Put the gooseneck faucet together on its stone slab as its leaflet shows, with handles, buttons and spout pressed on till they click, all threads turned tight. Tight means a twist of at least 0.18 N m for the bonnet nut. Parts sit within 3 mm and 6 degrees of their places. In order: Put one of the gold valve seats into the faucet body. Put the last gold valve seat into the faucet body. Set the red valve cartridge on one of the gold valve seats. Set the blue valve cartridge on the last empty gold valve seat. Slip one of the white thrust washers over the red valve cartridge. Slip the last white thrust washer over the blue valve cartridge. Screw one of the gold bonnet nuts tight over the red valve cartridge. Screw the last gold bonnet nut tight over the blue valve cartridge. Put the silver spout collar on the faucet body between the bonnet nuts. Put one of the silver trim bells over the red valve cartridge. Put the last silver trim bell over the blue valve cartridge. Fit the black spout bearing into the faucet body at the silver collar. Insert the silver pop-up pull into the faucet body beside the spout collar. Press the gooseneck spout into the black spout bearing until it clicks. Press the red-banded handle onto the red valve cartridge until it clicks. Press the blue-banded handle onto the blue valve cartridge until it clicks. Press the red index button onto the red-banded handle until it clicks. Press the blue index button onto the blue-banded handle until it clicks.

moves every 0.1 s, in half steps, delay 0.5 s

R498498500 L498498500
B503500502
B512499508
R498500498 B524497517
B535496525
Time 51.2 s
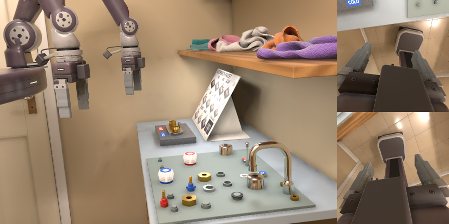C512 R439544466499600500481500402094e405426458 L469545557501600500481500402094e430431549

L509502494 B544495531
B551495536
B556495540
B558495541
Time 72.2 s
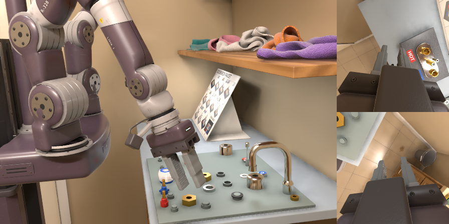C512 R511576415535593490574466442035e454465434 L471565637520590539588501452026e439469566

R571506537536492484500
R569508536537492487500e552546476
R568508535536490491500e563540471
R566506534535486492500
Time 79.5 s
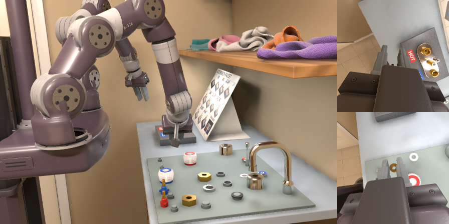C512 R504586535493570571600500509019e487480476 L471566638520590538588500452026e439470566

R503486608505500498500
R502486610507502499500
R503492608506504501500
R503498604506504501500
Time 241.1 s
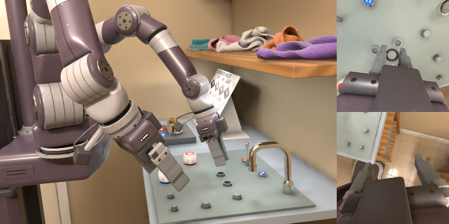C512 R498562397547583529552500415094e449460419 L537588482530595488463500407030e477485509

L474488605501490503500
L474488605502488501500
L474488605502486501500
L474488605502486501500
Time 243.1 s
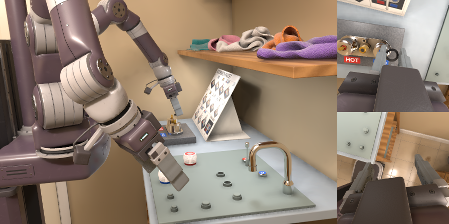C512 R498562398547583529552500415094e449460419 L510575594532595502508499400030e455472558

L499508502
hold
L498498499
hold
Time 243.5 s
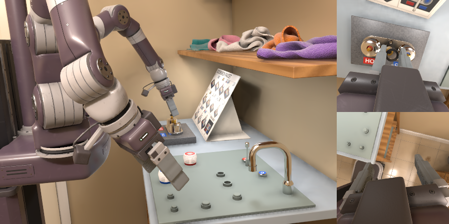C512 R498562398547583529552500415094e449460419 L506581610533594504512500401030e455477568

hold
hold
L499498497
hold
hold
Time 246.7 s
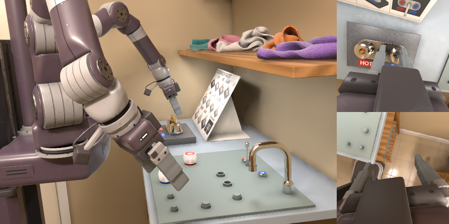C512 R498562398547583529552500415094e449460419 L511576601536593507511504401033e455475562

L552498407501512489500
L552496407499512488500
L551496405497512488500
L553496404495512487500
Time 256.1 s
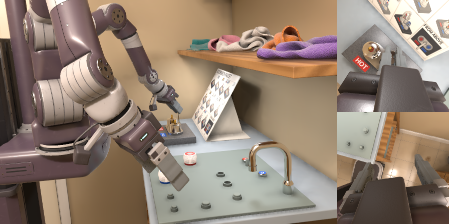C512 R498562398547583529552500415094e449460419 L511576612552572546567500426012e453477559

L503444493
L516436463507506495500
L530444433509514491530
L540460413509518491500
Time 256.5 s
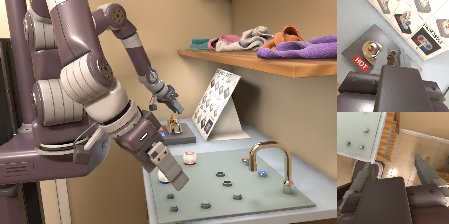C512 R498562398547583529552500415094e449460419 L511576611552572546567500426026e453477559

L544478404507520495500
L543488401505522498500
L544492399504524500500
L543496398504524502500
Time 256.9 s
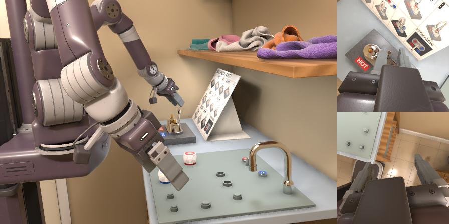C512 R498562398547583529552500415094e449460419 L513567608554570548566501424026e449472553

L543496397504524502500
L543496397504524502500
L543494398504524500500
L543496398504522500500
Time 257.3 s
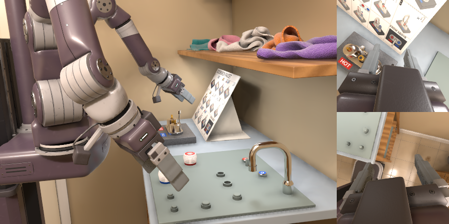C512 R498562398547583529552500415094e449460419 L523560585564564542553504415056e448468543

L543496398504522500500
L543494398505520498500
L543494398504518497500
L543494398504516497500
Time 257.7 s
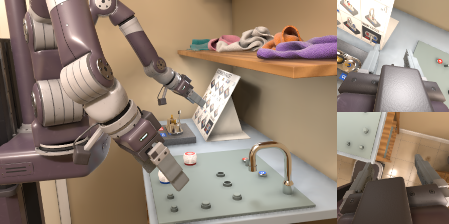C512 R498562398547583529552500415094e449460419 L531560566569564535540507408056e451467539

L542494400502514496500
L542494400502514496500
L542494400503512495500
L542494400501510494500
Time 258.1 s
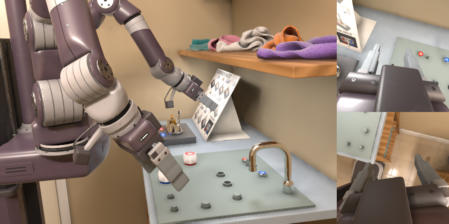C512 R498562397547583529552500415094e449460419 L540559544573563527526511404056e457467532

L541494402498508495500
L542494400496506494500
L542494400495504493500
L541494402492504494500
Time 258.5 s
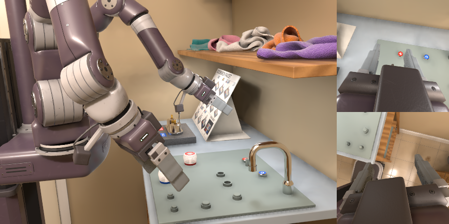C512 R498562397547583529552500415094e449460419 L549558521577561521516513402056e464469523

L540494399490504493500
L539496401491502496500
L540500399491502496500
L540510404492502498500
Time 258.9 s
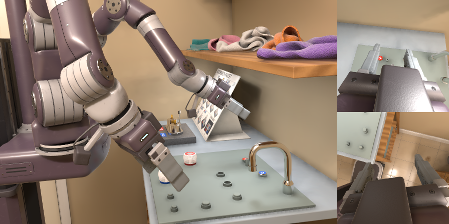C512 R498562397547583529552500415094e449460419 L559556500580558517512513402056e470474512

L536520411490500502500
L524532436492500503500
L512536466496500500500
L503524488
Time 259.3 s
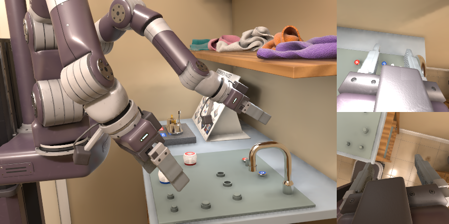C512 R498562397547583529552500415094e449460419 L568556478582556513511507401056e475481501

L499506497498500499500
hold
L499498502
hold
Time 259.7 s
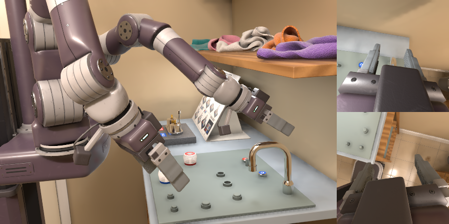C512 R498562397547583529552500415094e449460419 L576561458581558510512501401056e481496490

hold
L497498505
L497496505
hold
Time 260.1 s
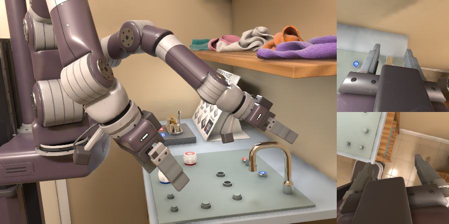C512 R498562397547583529552500415094e449460419 L576563457581557510512500401056e482497490

hold
hold
Re497510507 L499508502498500508500
L499520502498500517500
L498532504498500513500
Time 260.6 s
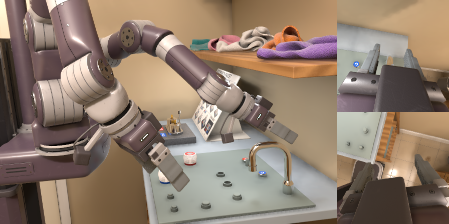C512 R498562397547583529552500415094e449460419 L576563458581557510512500401056e482496490

L498538504
L497534501499500502500
L497524501
L497510501
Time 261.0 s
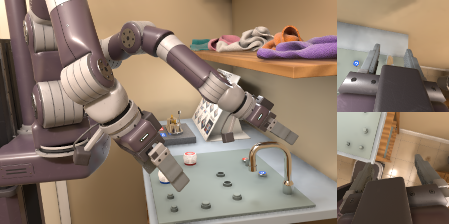C512 R498563397547583529552500415094e449461420 L576565458579561509512500401056e482497490

L496502503
hold
hold
L497498501500500500460
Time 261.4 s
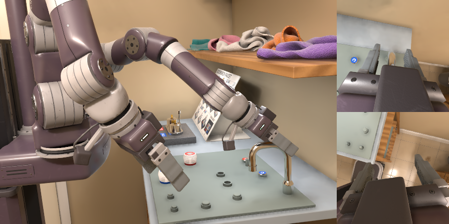C512 R498562397547583529552500415094e448461420 L577572458576564509512500401056e484502490

L497498501500500500460
L499498502500500500460
L498498504500500500484
hold
hold
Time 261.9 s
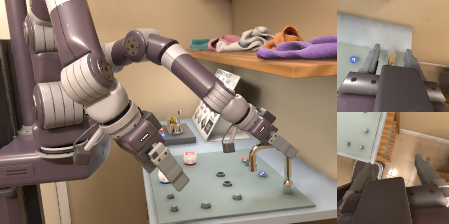C512 R498562397547583529552500415094e448461420 L576573458576565509512500401054e484503490

L499490502499500502490
L502480501500500504490
L502464501501500503490
L499458502
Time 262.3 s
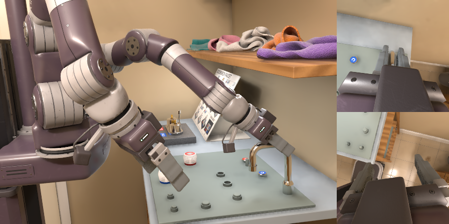C512 R498562397547583529552500415094e448461420 L576573458576565509512500401022e485503490

L496464503
L497472507501502498500
L485468531506504492500
L470460557513506486500
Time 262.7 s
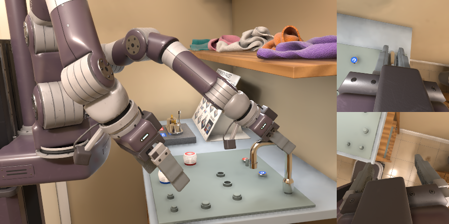C512 R498562397547583529552500415094e448461420 L577571458574566509512500401022e485502490

L459460580517508484500
L455468594519508485500
L452476599518510491500
L454480600515510496500
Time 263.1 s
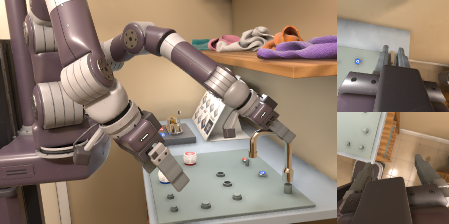C512 R498562397547583529552500415094e448461420 L577564459575565509511501401022e483498491

L454482600512510497500
L454482600512508497500
L453482597507508499500
L453482597502508501500
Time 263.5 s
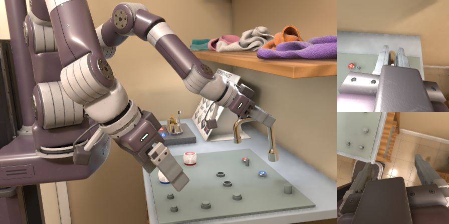C512 R498562397547583529552500415094e449461420 L568557476583554511505513401022e476484499

L452484599498506499500
L452484599496502498500
L455482598494500499500
L454482600493498501500e450480549
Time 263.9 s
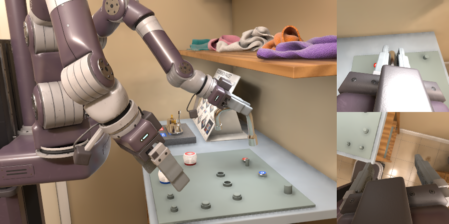C512 R498562397547583529552500415094e449461420 L559553497585551509497522402022e468474512

Re500500500 L454484600491496500500e459474543
L454482600489494499500
L454482600489492499500
L454484600489490499500
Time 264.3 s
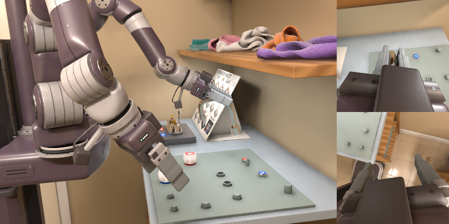C512 R498562397547583529552500415094e449461420 L547549521586551503492519402022e455466528

L454482600489488499500
L455480603491488500500
L456484601491486500500
L456484601494486499500
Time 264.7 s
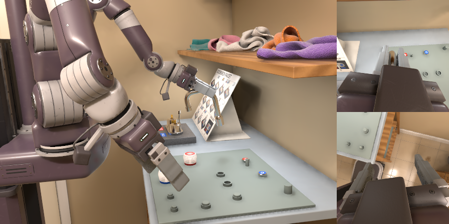C512 R498562397547583529552500415094e449461420 L538546539586551502495512401022e448463535

L455482603496488500500
L455482603498488504500
L453482602500488504500
L453484602499490506500
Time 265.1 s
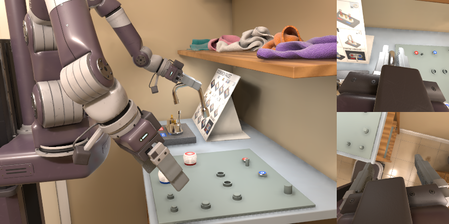C512 R498562397547583529552500415094e449461420 L528542560586551504502505400022e440459540

L453490602498492513500
L454500600498494519500
L456518590498498519500
L462536573498500519500
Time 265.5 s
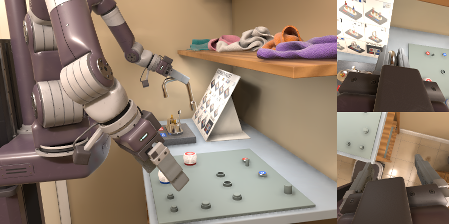C512 R498562398547583529552500415094e449461420 L518539582585552509510502400022e437457545

L479546543498502513500
L492548516499502506500
L498546504499500502500
L498538499
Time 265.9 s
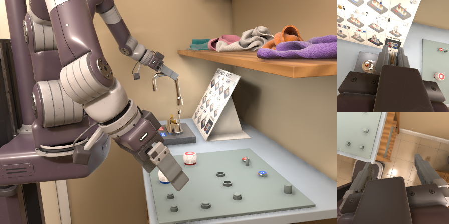C512 R498562398547583529552500415094e449461420 L508538602579561511513501401022e437456551

L498522499
hold
hold
L498498499
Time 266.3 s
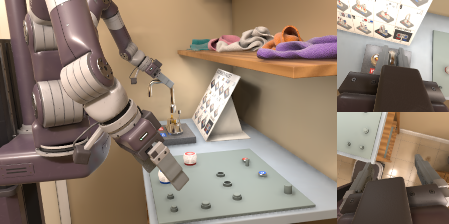C512 R498562398547583529552500415094e449461420 L504549610574567509512501401022e440459562

hold
L499502497
L499506497
L499512497
L499516497
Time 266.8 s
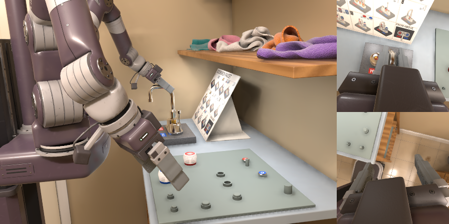C512 R498562398547583529552500415094e449461420 L504553610574567509512501401022e442462565

L498516499
L498512499
L498506499
hold
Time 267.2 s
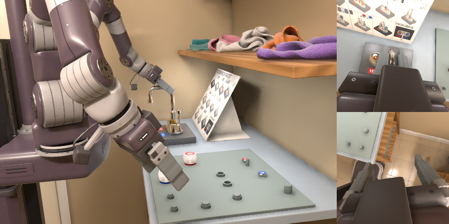C512 R498562398547583529552500415094e449461420 L504554610574567509512501401022e442462566

hold
hold
hold
L499498497
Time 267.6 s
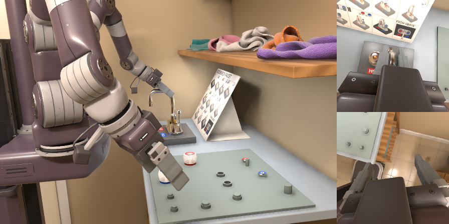C512 R498562398547583529552500415094e449461420 L504558610574567509512501401022e443464568

hold
L499498497
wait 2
L498506499
L498514499
L498518499
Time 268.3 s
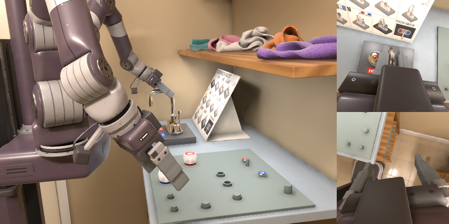C512 R498562398547583529552500415094e449461420 L504558610574567509512501401022e443464568

L498518499
L498518499
L498516499
L499522497
L503526499
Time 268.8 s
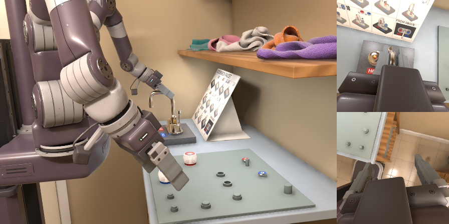C512 R498562398547583529552500415094e449461420 L504560610574567509512501401022e444465569

L506526501
L509526500
hold
hold
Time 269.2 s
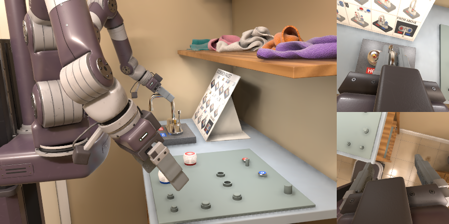C512 R498562397547583529552500415094e449461420 L504562610574567510512501401022e444466571

hold
L502508496
L502496496
L502492496
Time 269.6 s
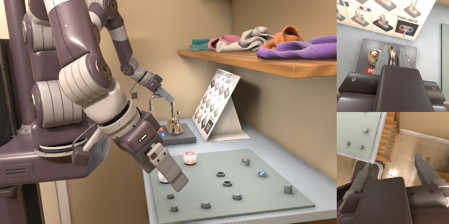C512 R498562397547583529552500415094e449461420 L504563610573567510512502401022e445467571

hold
hold
hold
hold
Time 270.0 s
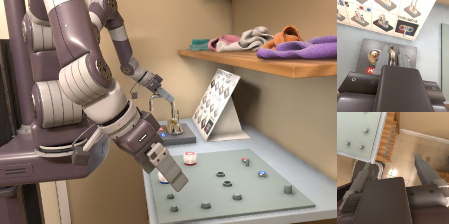C512 R498562398547583529552500415094e449462420 L504563610573567510512502401022e444467571

L499494497500500500525
hold
hold
hold
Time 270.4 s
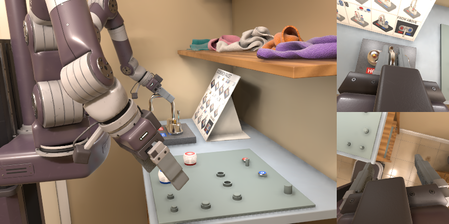C512 R498562398547583529552500415094e449461420 L504563610574567510512501401022e444467571

L500494500
L500470500
L501444498504496500500
L503432488513488495500
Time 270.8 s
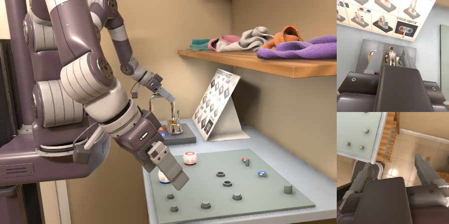C512 R498562398547583529552500415094e449461420 L504563610574567510512501401047e444466571

L506438470519482493500
L510466438511482496500
L515500414496486503516
L515526405486490511500
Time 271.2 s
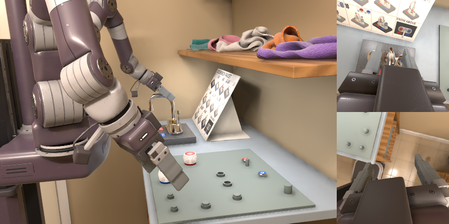C512 R498562398547583529552500415094e449461420 L504560610574567510512501401047e444465569

L514544402480492519500
L514552402478492523500
L514552402479494525500
L512552401481496526500
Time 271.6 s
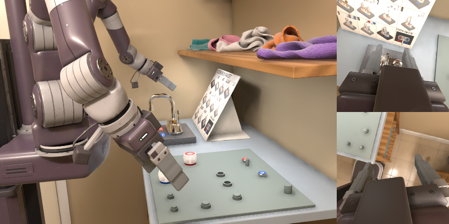C512 R498562398547583529552500415094e449461420 L506548602574563524524510403047e439458553

L512554401482496527500
L512554401483496530500
L512554401483494530500
L512554401485492531500
